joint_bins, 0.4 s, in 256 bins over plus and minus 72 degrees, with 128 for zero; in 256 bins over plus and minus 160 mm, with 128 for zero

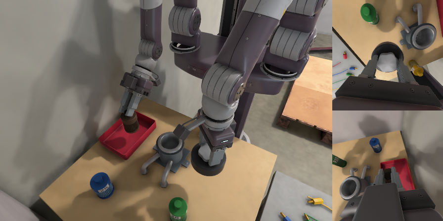R joints 1 0 46 123 1 -36 0, 448 -197 155, 73 -2 -68, -2 -100 0, 21. L joints -11 22 20 94 1 43 148, 460 110 169, 0 -1 -100, -66 -75 1, 53. Torso joints 609. Base. Camera 758 195 625, -57 -42 -71, -54 84 -5

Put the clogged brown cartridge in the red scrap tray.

132 143 138 117 129 115 128 0 128 128 128 128 128 128 128 118 128 128 128 128
